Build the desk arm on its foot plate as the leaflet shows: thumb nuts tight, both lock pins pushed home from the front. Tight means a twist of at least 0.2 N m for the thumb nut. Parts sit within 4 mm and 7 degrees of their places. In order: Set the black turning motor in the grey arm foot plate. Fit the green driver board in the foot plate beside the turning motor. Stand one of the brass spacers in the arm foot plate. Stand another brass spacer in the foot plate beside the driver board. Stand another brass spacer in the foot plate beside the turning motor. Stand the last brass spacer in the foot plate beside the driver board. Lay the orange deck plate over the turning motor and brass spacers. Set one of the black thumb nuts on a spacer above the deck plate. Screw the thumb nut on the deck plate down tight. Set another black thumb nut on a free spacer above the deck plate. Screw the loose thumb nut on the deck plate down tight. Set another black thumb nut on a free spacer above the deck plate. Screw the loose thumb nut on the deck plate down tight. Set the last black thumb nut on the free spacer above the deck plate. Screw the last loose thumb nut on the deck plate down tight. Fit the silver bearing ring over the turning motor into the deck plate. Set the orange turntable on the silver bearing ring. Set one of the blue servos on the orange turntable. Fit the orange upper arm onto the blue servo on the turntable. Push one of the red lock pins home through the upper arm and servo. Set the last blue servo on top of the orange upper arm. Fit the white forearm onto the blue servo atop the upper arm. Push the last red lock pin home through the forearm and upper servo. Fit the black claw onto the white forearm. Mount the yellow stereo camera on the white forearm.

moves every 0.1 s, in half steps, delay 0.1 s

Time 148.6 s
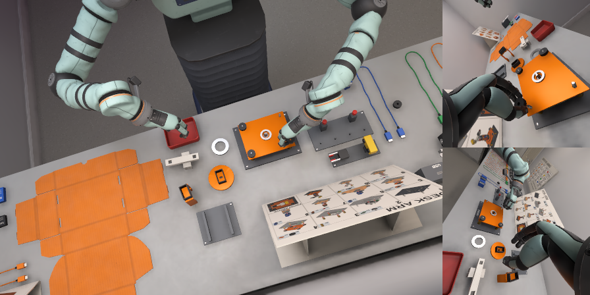C569 R439723339499600501596501472030t513518605i518561605m504560605e360711375 L517761343500600500585500552018t513476604i518446605m503445605e573714417

hold
L501498502
Lt500493498
L500500506498500499500
L501502510
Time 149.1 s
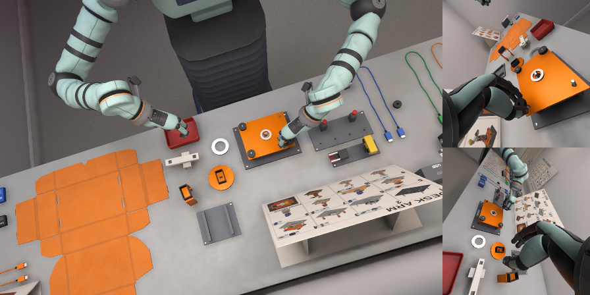C569 R439723339499600501596501472030t513518605i518561605m504560605e360711375 L517762343500600500585500552018t513476605i518446605m503445606e573714417

L500504508
L501506504
L501508502
L499506502
L501506502
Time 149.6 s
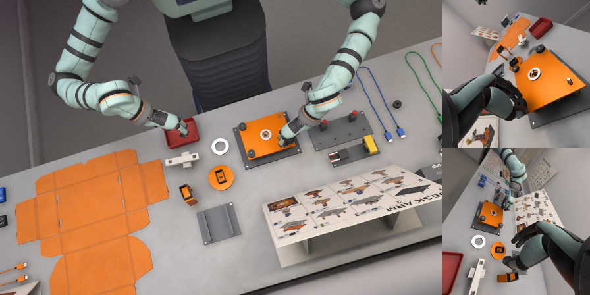C569 R439723339499600501596501472030t513518605i518561605m504560605e360711375 L517764344500600499585500552018t513476604i518446605m503445606e573715419

L501506502
L501506502
L501506502
hold
Lt499492498i500504499m500504498
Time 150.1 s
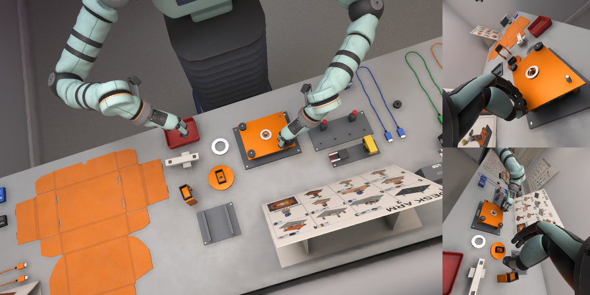C569 R439723339499600501596501472030t513518605i518561605m504560605e360711375 L517766344500600499585500552018t513476604i518446605m503445606e572716419

L501500502t500491498i500505499m500505498
Lt500490498i499506499
Lt500493498i499504499m500504499
Lt500498500i500501500m500501500
Lt500501500i500499500m500499500
Lt500501500i500498500m500498500
Lt500502500i500498500m500498500
Lt500503500i500497500m500497500
Lt500506500i500494500m500495500
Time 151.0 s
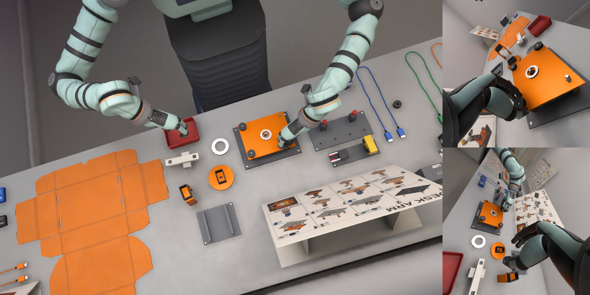C569 R439723339499600501596501472030t513518605i518561605m504560605e360711375 L517767344500600499585500552022t513478605i518444605m503443605e572717419

Lt500511500i500489500m500490500
Lt500515500i500485500m501486500
Lt500515500i500486500m501486500
hold
hold
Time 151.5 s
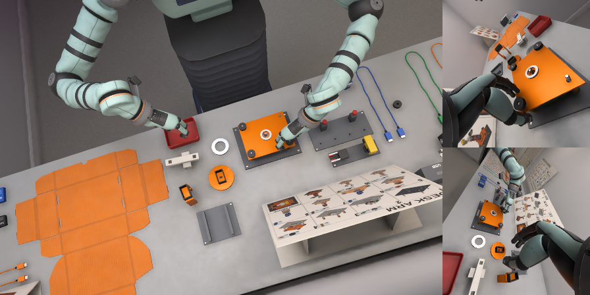C569 R439723339499600501596501472030t513518605i518561605m504560605e360711375 L517767344500600499585500552052t513493605i518428606m503428606e572717419

Li500498500
hold
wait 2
L518500526
L532502549
L526500549502500501500
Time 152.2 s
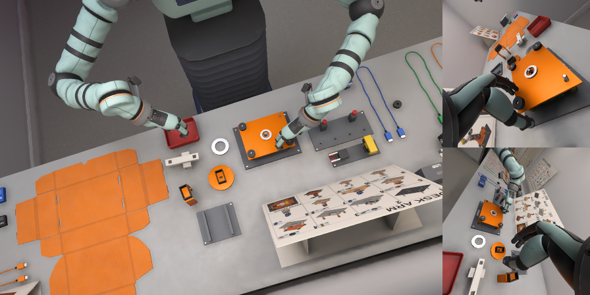C569 R439723339499600501596501472030t513518605i518561605m504560605e360711375 L519767346500600499585500552062t513498605i518423605m504424605e574717421

L517498539
L523500523m500506500
L530498504m499506500
L529498486
L527498472m498504500
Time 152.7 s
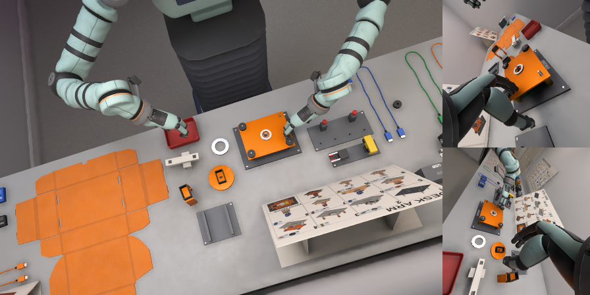C569 R439723339499600501596501472030t513518605i518561605m504560605e360711375 L525767354500600500585500552063t513498605i518423605m505422605e579715429

L527500461
L520502459m497496500
L506500463
L490496470m500497500
L476494488
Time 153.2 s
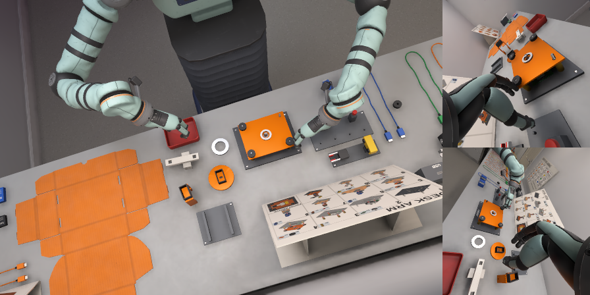C569 R440723338499600501596501472030t513518605i518561605m504560605e360711375 L531768345499600500585500552061t513498605i518424606m503425605e576715423

L468494505498500499500
L473496522
L476498534
L479498537i502503500
L483496538i502507501
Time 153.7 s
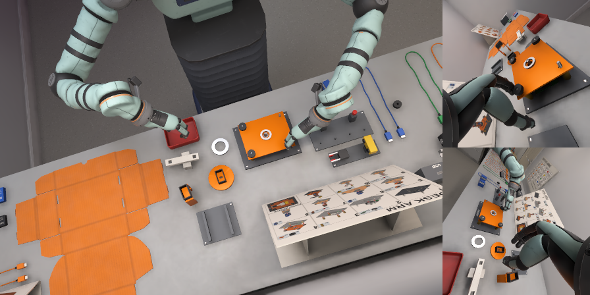C569 R439723338499600501596501472030t513518605i518561605m504560605e360711375 L524768346500600500585500553066t513498605i515417604m503423605e575716422

L494496539i502507501
L506498538i501502500m502507500
L521500523m501509500
L532498504m500508500
L531498485i499499500m500505500
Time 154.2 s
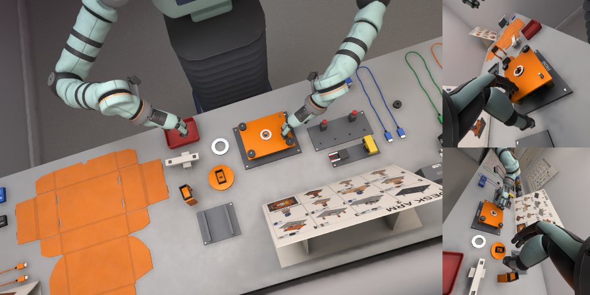C569 R439723339499600501596501472030t513518605i518561605m504560605e360711375 L523767354500600499585500552063t513498605i518424605m504422605e579715428

L526498474m499503500
L524500466m498499500
L519500464m498497500
L507498465i500498500m499496500
L491496469i500498500
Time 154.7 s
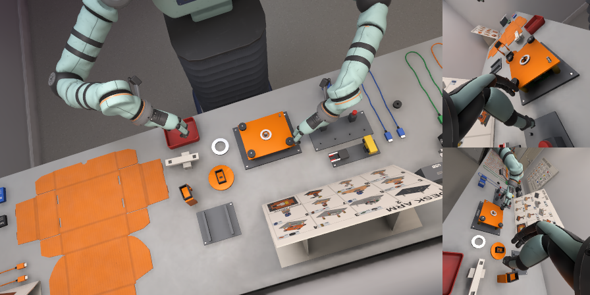C569 R439723339499600501596501472030t513518605i518561605m504560605e360711375 L531768347500600500586500552060t513498605i518425605m504427605e577715425

L478496487m500497500
L468496505
L473496522
L478498533i501500500
L479498537i502503501
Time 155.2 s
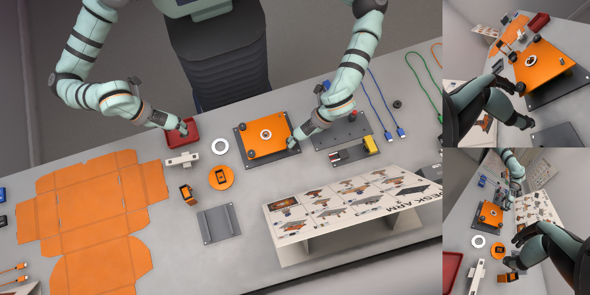C569 R439723338499600501596501472030t513518605i518561605m504560605e360711375 L526767344500600499585500552064t513498605i515421605m503423605e575715421

L483496538i502507501
L494498539i502508501m501504500
L506498538i501503500m502508501
L521498523i501500500m501510501
L532498504m500509500
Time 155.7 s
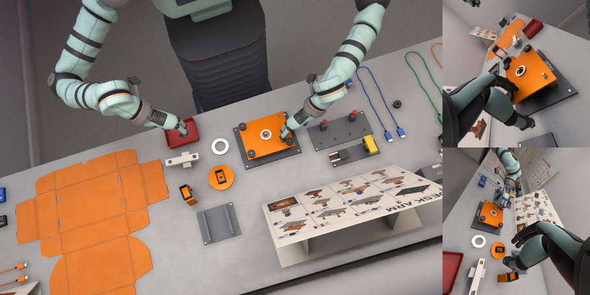C569 R439723339499600501596501472030t513518605i518561605m504560605e360711375 L522767353500600499585500552064t513498605i518425605m504419605e578715427

L531498485
L526498474i500499500
L522498467
L519500464m498497501
L507498465m499496501
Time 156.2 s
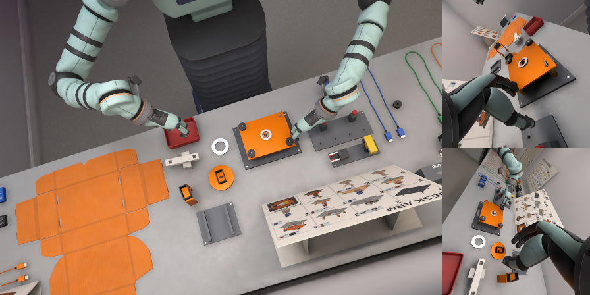C569 R439723339499600501596501472030t513518605i518561605m504560605e360711375 L530767349500600500586500552059t513498605i519426606m504428605e578714426

L492496471i499498500m500496500
L478496487
L468496503
L463496510
L464498512i501500500
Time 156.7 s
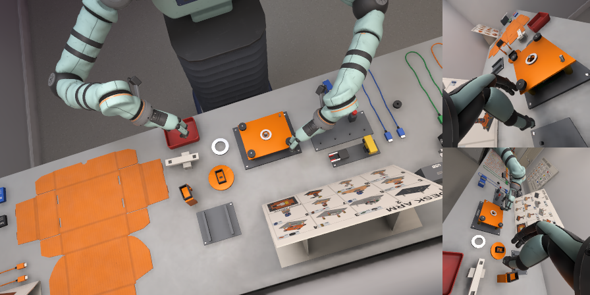C569 R439723339499600501596501472030t513518605i518561605m504560605e360711375 L527767343500600500585500552062t513498605i517423605m503424605e574715421

L476496511
L491496507
hold
hold
hold
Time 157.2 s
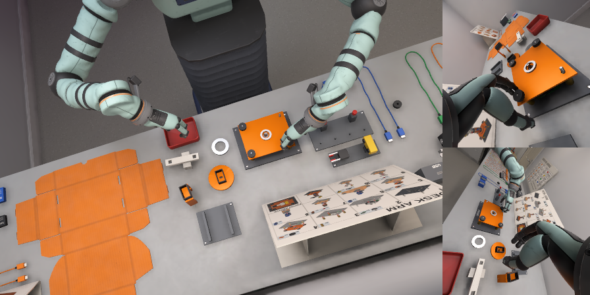C569 R439723339499600501596501472030t513518605i518561605m504560605e360711375 L522767345500600500585500552062t513498605i518423605m503424605e574715420

hold
L500496523
L500494544
L503494547
L509498541502500501500
L521498523m501507500
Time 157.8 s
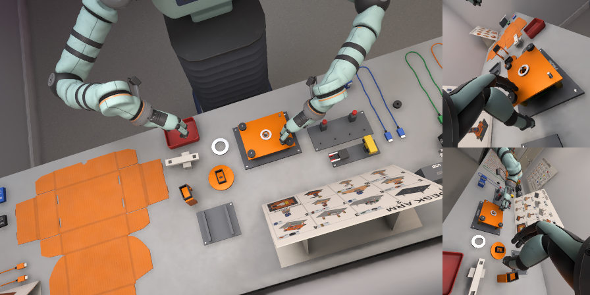C569 R439723339499600501596501472030t513518605i518561605m504560605e360711375 L521767351500600499585500552066t513498605i518423605m503417605e577715425

L530498504m500507500
L531498485
L527496472
L523498464
L519500464m498498500
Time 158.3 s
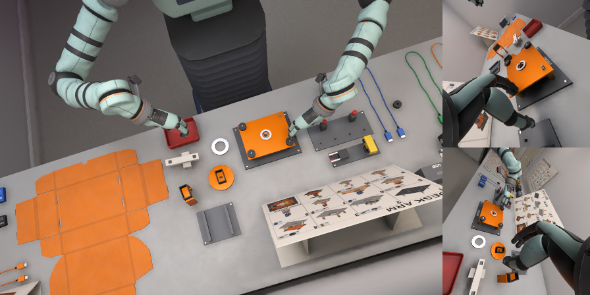C569 R439723339499600501596501472030t513518605i518561605m504560605e360711375 L528767351499600500585500552060t513498605i518423605m505428605e579714427

L506496463m499497500
L491496469
L478496487m500498500
L469496507
L471496523
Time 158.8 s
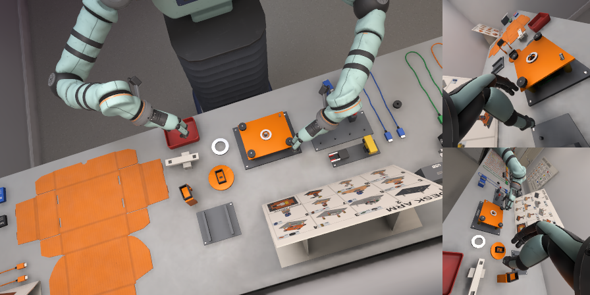C569 R439723339499600501596501472030t513518605i518561605m504560605e360711375 L528767343499600501585500552062t513498605i518424606m503424605e575714420

L476498534
L479498537i502503500
L483496536i502507501
L494496539i502507501
L506498538i501502500m502507500
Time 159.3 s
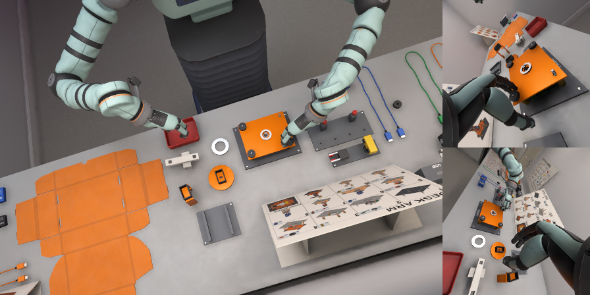C569 R439723339499600501596501472030t513518605i518561605m504560605e360711375 L522767349500600500585500553066t513498605i517422605m502418605e576715424

L521498523i500499500m502509500
L533498506m501507500
L532498487i500499500
L526498472m499501500
L521500465m499498501
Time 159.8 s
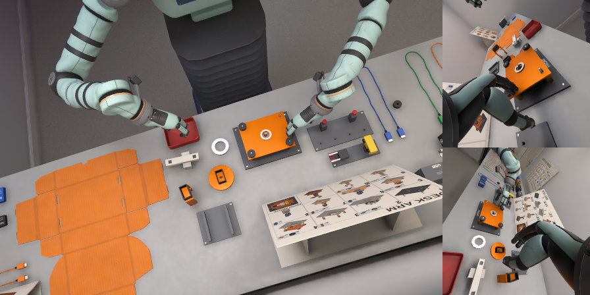C569 R439723339499600501596501472030t513518605i518561605m504560605e360711375 L527767353499600500585500552060t513498605i518424605m506427605e579714428

L519500464m498496501
L507496465m499497500
L492496471
L478496487
L468496505m500499500
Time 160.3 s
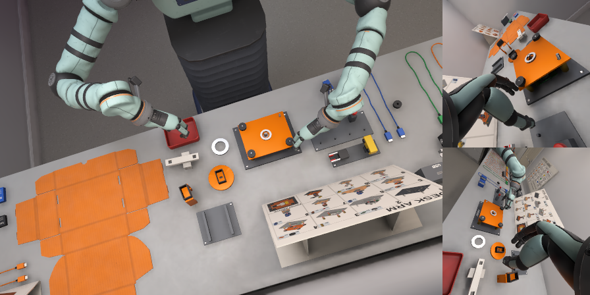C569 R439723338499600501596501472030t513518605i518561605m504560605e360711375 L530767343499600501585500552062t513498605i518424605m504424605e575714421

L470496521
L476496534
L480498539i502502500
L483498538i502506501
L494498539i502506501m501504500
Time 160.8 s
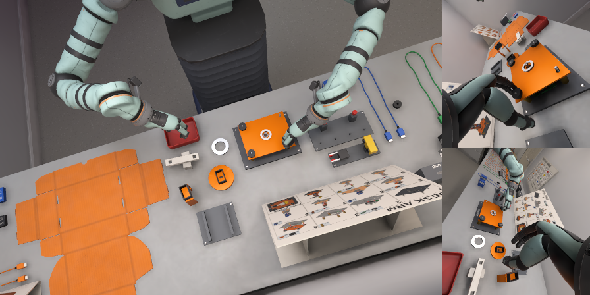C569 R439723338499600501596501472030t513518605i518561605m504560605e360711375 L523767347500600500585500553067t513498605i517419605m502419605e576714423

L506498538i501502501m501507500
L523498523m501509500
L532498504i499499500m500507500
L529498486
L526498472
